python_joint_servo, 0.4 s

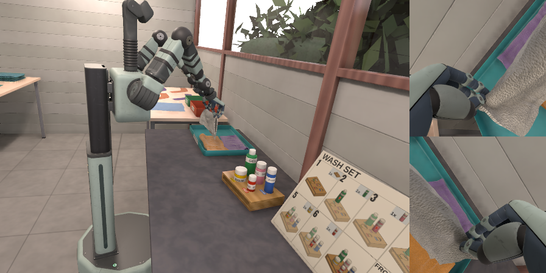R joints 150 -6 30 113 27 -2 19, 510 -56 200, 0 0 -100, 100 -4 0, 0, tips 15 28 105, 18 42 105, 3 41 104, -11 38 102. L joints 147 8 16 112 10 0 -12, 537 139 190, -2 0 -100, -98 21 2, 0, tips 14 -47 99, 20 -54 107, 3 -50 105, -10 -44 102. Torso joints 717. Base. Camera -155 -1273 578, 42 84 -34, 91 -42 8
right.servo_j([2.612, -0.112, 0.528, 1.973, 0.465, -0.036, 0.334])
right.gripper.move(0.000)
right.move_thumb(0.015, 0.028, 0.105)
right.move_index(0.018, 0.042, 0.105)
right.move_middle(0.003, 0.041, 0.104)
right.move_ring(-0.011, 0.038, 0.102)
left.servo_j([2.563, 0.144, 0.276, 1.957, 0.180, -0.003, -0.202])
left.gripper.move(0.000)
left.move_thumb(0.014, -0.047, 0.099)
left.move_index(0.020, -0.054, 0.107)
left.move_middle(0.003, -0.050, 0.105)
left.move_ring(-0.010, -0.044, 0.102)
torso.move(0.717)
base.move(0.000, 0.000, 0.000)

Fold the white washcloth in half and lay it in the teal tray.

right.servo_j([2.617, -0.111, 0.531, 1.978, 0.466, -0.037, 0.336])
right.move_thumb(0.019, 0.070, 0.079)
right.move_index(0.014, 0.015, 0.089)
right.move_middle(0.005, 0.030, 0.098)
left.servo_j([2.570, 0.145, 0.277, 1.966, 0.182, 0.001, -0.199])
left.move_thumb(0.019, -0.070, 0.082)
left.move_index(0.016, -0.026, 0.093)
left.move_middle(0.004, -0.038, 0.099)
base.move(0.042, -0.005, 0.030)
